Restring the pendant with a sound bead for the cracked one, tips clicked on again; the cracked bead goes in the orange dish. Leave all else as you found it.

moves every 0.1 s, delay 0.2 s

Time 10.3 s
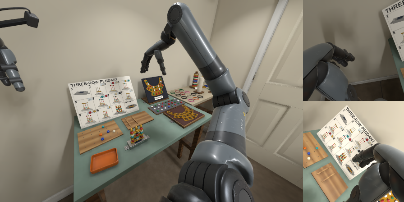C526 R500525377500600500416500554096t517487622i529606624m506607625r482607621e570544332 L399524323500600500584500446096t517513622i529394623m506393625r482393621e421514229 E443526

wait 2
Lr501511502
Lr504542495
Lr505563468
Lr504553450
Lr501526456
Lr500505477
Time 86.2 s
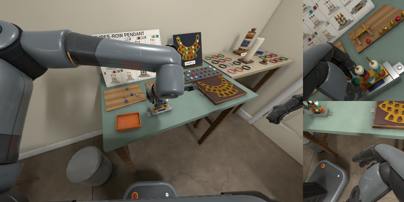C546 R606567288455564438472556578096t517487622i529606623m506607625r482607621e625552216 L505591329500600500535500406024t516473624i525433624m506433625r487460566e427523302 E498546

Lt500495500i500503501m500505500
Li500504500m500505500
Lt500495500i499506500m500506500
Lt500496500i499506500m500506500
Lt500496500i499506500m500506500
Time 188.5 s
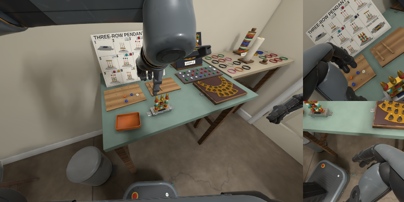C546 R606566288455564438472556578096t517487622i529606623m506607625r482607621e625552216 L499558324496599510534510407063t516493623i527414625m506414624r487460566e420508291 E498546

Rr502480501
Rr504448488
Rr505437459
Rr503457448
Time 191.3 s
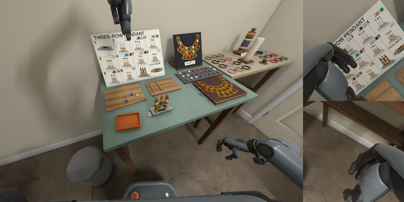C546 R595655291488597478462516591030t517524623i526570625m506570625r487540567e614576196 L475526364500600500525500403063t516493623i527414625m506414624r487460566e416509289 E498546

R483544474507498497500
R484544475506498497500
R484545475506498497500
R484544475506497497500
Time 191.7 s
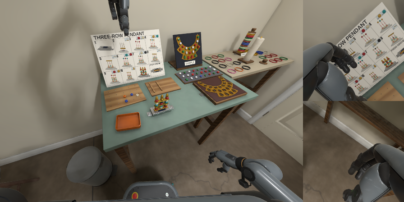C546 R588674281493599487459509591031t517523623i526570625m506570625r487540567e605582188 L474524366500600500525500403063t516493623i527414625m506414624r487460566e416509289 E498546

R484543475506497497500
R485541476506498497500
R487533481505499498500
R491524486503499498500
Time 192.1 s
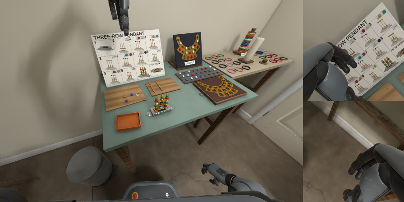C546 R581693270498600496455503589031t517523623i526570625m506570625r487540567e597588184 L474524366500600500525500403063t516493623i527414625m506414624r487460566e416509289 E498546

R496513493502499499500
hold
hold
R500499500
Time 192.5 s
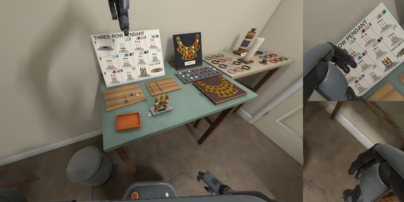C546 R578702265500600501454500589031t517523623i526570625m506570625r487540567e595590184 L474524366500600500525500403063t516493623i527414625m506414624r487460566e416509289 E498546

hold
hold
B500500503
B500500512
B500500527
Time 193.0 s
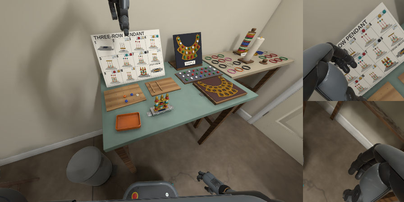C546 R578702265500600500454500589031t517523623i526570625m506570625r487540567e594590184 L474524366500600500525500403063t516493623i527414625m506414624r487460566e416509289 E498546

L498499500 B500500542
B500500553
R499500501 L497500499 B500500562
B500500569
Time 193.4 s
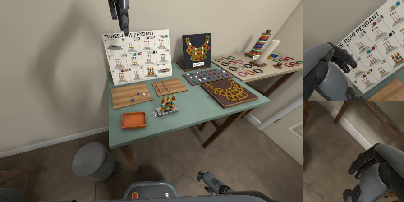C546 R578702265500600500454500589031t517523623i526570625m506570625r487540567e595590184 L474524366500600500525500403063t516493623i527414625m506414624r487460566e416509289 E498546

B500500574
B500500576
B500500575
B500500573
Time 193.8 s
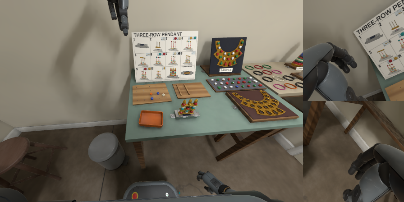C546 R578702265500600500454500589031t517523623i526570625m506570625r487540567e594590184 L474524366500600500525500403063t516493623i527414625m506414624r487460566e415509289 E498546

B500500567
B500500558
B500500546
B500500534
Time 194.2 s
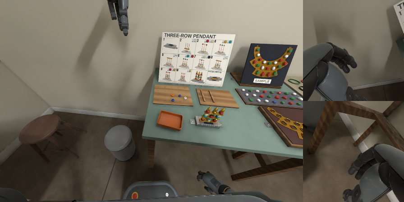C546 R578702265500600500454500589031t517523623i526570625m506570625r487540567e595591184 L474524366500600500525500403063t516493623i527414625m506414624r487460566e415509289 E498546

L502500500 B500500521
R500500499 B499500508
R501500499 L502500501 B489500500
B474500498
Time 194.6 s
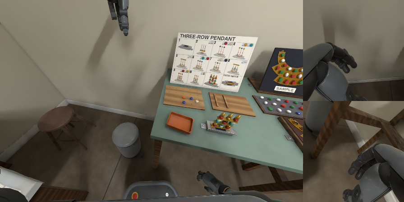C546 R578702265500600500454500589031t517523623i526570625m506570625r487540567e594590184 L474524366500600500525500403063t516493623i527414625m506414624r487460566e415509289 E498546

L501497495 B462500499
L500495492 B458500499
B463500500
B478500500
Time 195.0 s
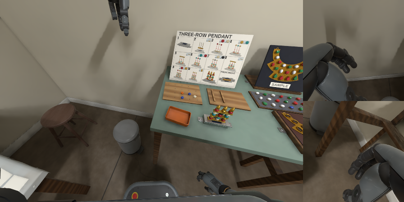C546 R578702266500600500454500589031t517523623i526570625m506570625r487540567e595590184 L474524366500600500525500403063t516493623i527414625m506414624r487460566e416509290 E498546

hold
hold
hold
hold
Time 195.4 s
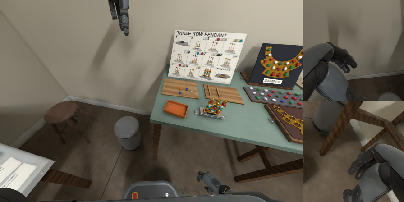C546 R578702265500600500454500589031t517523623i526570625m506570625r487540567e595590183 L474525366500600500525500403063t516493623i527414625m506414624r487460566e416509289 E498546

hold
R500501500 L500501500
R500504501e500504500 L500505502e500504500
R500508500e500508500 L499509501e500508500
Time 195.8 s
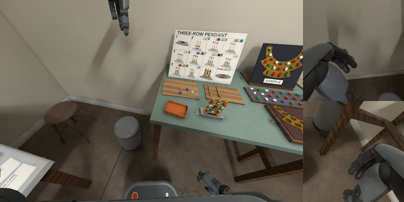C546 R578702265500600500454500589031t517523623i526570625m506570625r487540567e595590184 L474524366500600500525500403063t516493623i527414625m506414624r487460566e416509290 E498546

R500512500e500512499 L500511499e500512500
R500515500e500516500 L500515499e500516500
R500519500e500519500 L500520500e500520500
R500523500e500522501 L500524501e499522500
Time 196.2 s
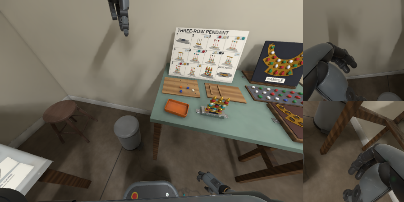C546 R578702265500600500454500589031t517523623i526570625m506570625r487540567e595591184 L474525366500600500525500403063t516493623i527414625m506414624r487460566e415509289 E498546

R500526500e500524503 L500526500e498522500
R500523500e500522502 L500523500e499521500
R500520500e500520500 L500519500e500520500
R500519500e500520500 L500518500e501520500
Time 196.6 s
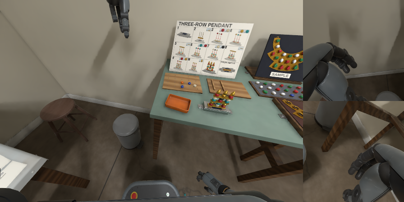C546 R578704265500600500454500589031t517523623i526570625m506570625r487540567e595591185 L474526366500600500525500403063t516493623i527414625m506414624r487460566e415510289 E498546

R500520500e500520500 L500520500e500521500
R500521500e500520500 L500521500e500521500
R500520500e500520500 L500520500e500520500
R500519500e500519499 L500518500e500519500
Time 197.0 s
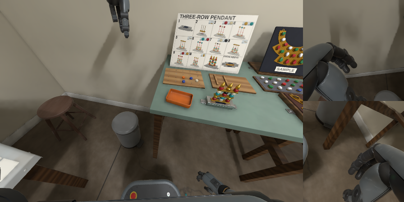C546 R578704265500600500454500589031t517523623i526570625m506570625r487540567e595591185 L474526366500600500525500403063t516493623i527414625m506414624r487460566e415510289 E498546

R500520500e500520500 L500520499e500520500
R500520500e500520500 L500521500e500520500
R500519500e500520500 L499520500e500520500
R500519500e500519499 L500519500e500520500
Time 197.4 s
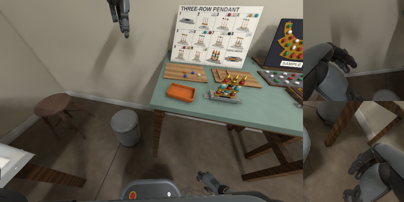C546 R578704265500600500454500589031t517523623i526570625m506570625r487540567e595591185 L474526366500600500525500403063t516493623i527414625m506414624r487460566e415510289 E498546

R500519500e500520499 L500519500e501520500
R500521500e500521500 L500520500e501521500
R500522500e500522500 L500522500e500522500
R500523500e500522500 L500523500e499522500
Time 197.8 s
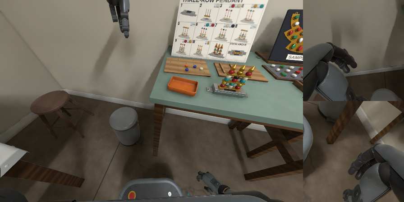C546 R578703265500600500454500589031t517523623i526570625m506570625r487540567e595591185 L474526366500600500525500403063t516493623i527414625m506414624r487460566e415509289 E498546

R500521500e500521500 L500521500e500521500
R499520500e500520500 L500520500e500520500
R500519500e500519499 L500519500e500519500
R500519500e500519500 L500519500e500520500
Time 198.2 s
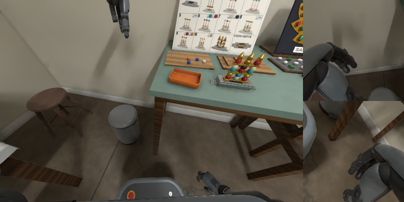C546 R578704265500600500454500589031t517523623i526570625m506570625r487540567e595591185 L474526366500600500525500403063t516493623i527414625m506414624r487460566e415509289 E498546

R500519500e500520500 L500519500e500520500
R500521499e500521500 L500521500e500521500
R500521500e500521500 L500521500e500521500
R500521500e500521500 L500520500e500521500
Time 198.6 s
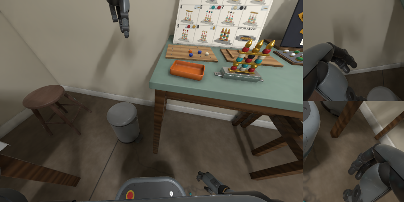C546 R578704265500600500454500589031t517523623i526570625m506570625r487540567e595591185 L474526366500600500525500403063t516493623i527414625m506414624r487460566e415510289 E498546

R500520500e500520500 L500520500e500520500
R500519500e500520500 L500520500e500520500
R500519500e500520499 L500519499e500520500
R500517500e500519498 L499517500e501519499
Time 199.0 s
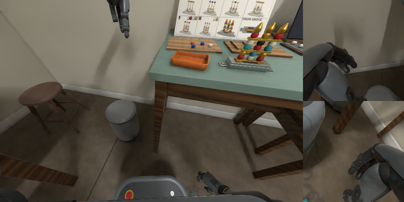C546 R578704265500600500454500589031t517523623i526570625m506570625r487540567e595591185 L474526366500600500525500403063t516493623i527414625m506414624r487460566e415510289 E498546

R500513500e500516497 L499513500e502517499
R500509500e500511498 L500509500e502512500
R500505500e500505500 L501505499e501506500
Re500502501
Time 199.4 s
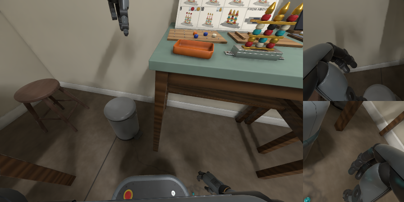C546 R578701265500600500454500589031t517523623i526570625m506570625r487540567e595590184 L474524366500600500525500403063t516493623i527414625m506414624r487460566e416509289 E498546

R500501500 L500501500
hold
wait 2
R498508496t500501500i500499500m500499500
R496517491
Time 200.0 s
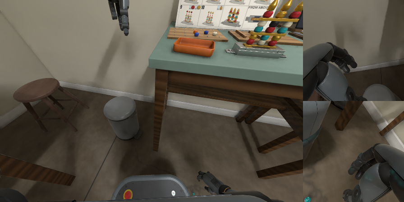C546 R578702265500600500454500589031t517523623i526570625m506570625r487540567e595590184 L474524366500600500525500403063t516493623i527414625m506414624r487460566e416509289 E498546

R493525487
R492530484
R491533483
R491533483
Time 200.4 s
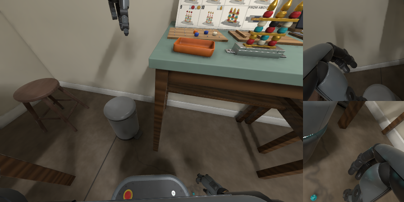C546 R576710261500600500454500589029t517524623i526569625m506570625r487540567e594594186 L474524366500600500525500403063t516493623i527414625m506414624r487460566e416509289 E498546

R492532486
R495529490
R497525494
R499521497
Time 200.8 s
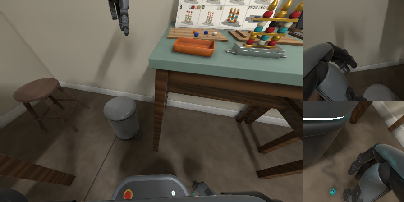C546 R573724254500600501454499589029t517524623i526569625m506570625r487540567e593600191 L474524366500600500525500403063t516493623i527414625m506414624r487460566e416509289 E498546

R500512499
R500504500
hold
hold
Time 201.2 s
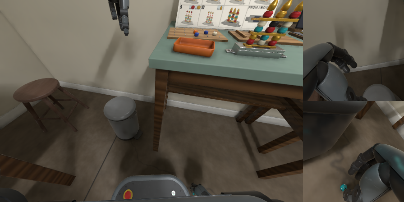C546 R572731253500600500454500589029t517524623i526569625m506570625r487540567e594603196 L474524366500600500525500403063t516493623i527414625m506414624r487460566e416509289 E498546

R499505502500507500500t500501500i500498500m500499500
R499512502500512500500t501509499i500495499m500495499r500500498
R499517501500511500500t500502500i500498500m500499500r500500501
R499518502500507500500t501510498i500495499m500495499r500500498
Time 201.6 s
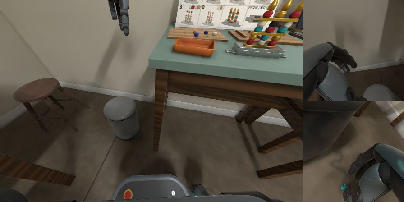C546 R572733254500600500462500593025t517526623i525568625m506568624r487540566e589606194 L474524366500600500525500403063t516493623i527414625m506414624r487460566e416509289 E498546

R499517501500504500500t500497500i500501500m500501500r500500501
R500515500
R501509500
Rt499497501
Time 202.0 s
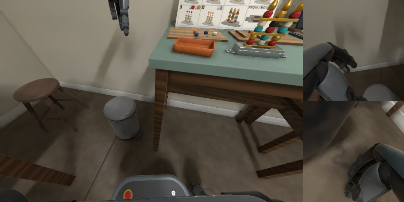C546 R572741254500600501469499595021t517529623i525566624m506567624r487540566e586611199 L474524366500600500525500403063t516493623i527414625m506414624r487460566e416509289 E498546

hold
Rt500503500i500499500m500498500r500500499
R500503499500500500500t500507499i500497500m500496499r500500497
Rm500496499
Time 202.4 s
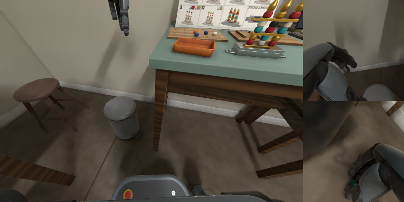C546 R572741254500600500469500595021t518529623i525566624m506567624r487540567e586611199 L474524366500600500525500403063t516493623i527414625m506414624r487460566e416509289 E498546

R500504500m500497499r500500497
Ri500497499r500500497
Rm500499500r500500497
Rt500502500r500500497
